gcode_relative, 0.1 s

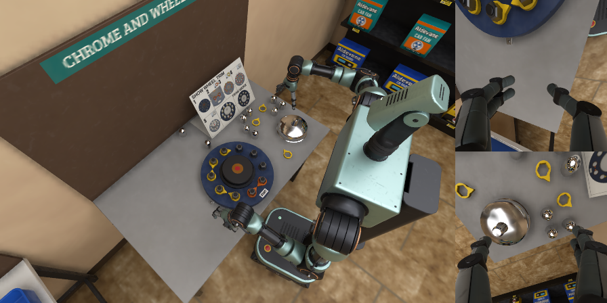R 406 -519 202, 0 0 -100, 81 -59 0, 126, tips 0 -75 146, 12 74 147, -12 74 147. L 413 250 162, 35 0 -94, -91 25 -33, 52, tips 0 35 146, 12 -34 146, -12 -34 146. Base. Camera 264 507 1292, 22 -45 -87, -89 -45 0

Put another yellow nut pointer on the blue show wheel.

T1 G91 G1 X-0.4 Y-0.1 Z0.1
T2 G91 G1 X0.0 Y0.0 Z0.0 A0.0 B0.0 C0.0 S52.7
M100 (base) -6.0 -8.8 3.1
